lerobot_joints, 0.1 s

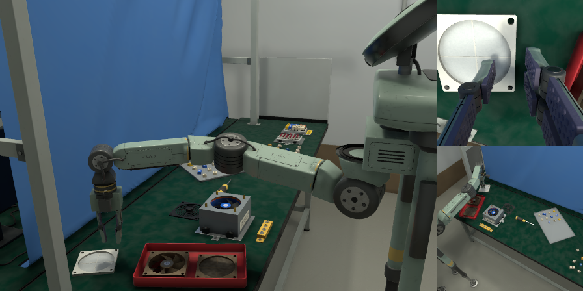R joints 11 100 -104 42 -73 89 93, 910 112 84, -1 0 -100, -90 -44 1, 30. Torso joints 604. Base. Camera 240 1002 712, 32 -89 -31, -94 -34 -2
{"j1.pos": 11.2, "j2.pos": 100.2, "j3.pos": -103.8, "j4.pos": 41.9, "j5.pos": -72.7, "j6.pos": 89.0, "j7.pos": 93.4, "grip.pos": 25, "t1.pos": 604.2, "forward.pos": 0.0, "left.pos": 0.0, "turn_left.pos": 0.0}

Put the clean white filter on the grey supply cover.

{"j1.pos": 10.8, "j2.pos": 99.9, "j3.pos": -103.9, "j4.pos": 41.5, "j5.pos": -73.0, "j6.pos": 88.4, "j7.pos": 93.7, "grip.pos": 25, "t1.pos": 604.3, "forward.pos": -0.1, "left.pos": -0.1, "turn_left.pos": 0.0}
